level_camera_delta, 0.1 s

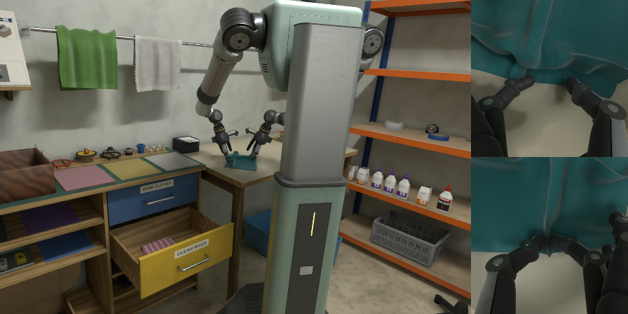R 122 481 1639, -33 94 11, -2 -12 99, 0, tips 0 -12 144, 23 78 145, 0 6 144, -23 78 145. L -14 500 1633, 32 95 0, 4 -1 -100, 38, tips 0 28 145, 23 -102 130, 0 -27 147, -23 -102 129. Base. Camera 1286, 2 29 96, 100 -6 0

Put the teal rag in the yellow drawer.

R500500500500500500499t500507497i500499500m500494498r500499500 L501498500500500500501t500500500i500500500m500499500r500500500 B500500500
